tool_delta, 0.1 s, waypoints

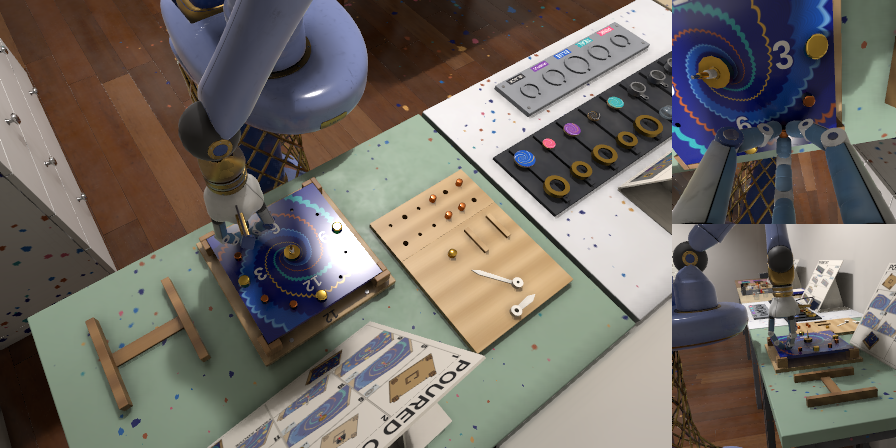R -151 660 371, 1 100 0, -99 1 15, 7, tips 0 -12 145, 10 6 145, -11 6 145. Base. Camera 715, 1 86 50, 100 -1 0

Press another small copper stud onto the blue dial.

R500500499500500498504t500498499i502501500m498501500 B500501500
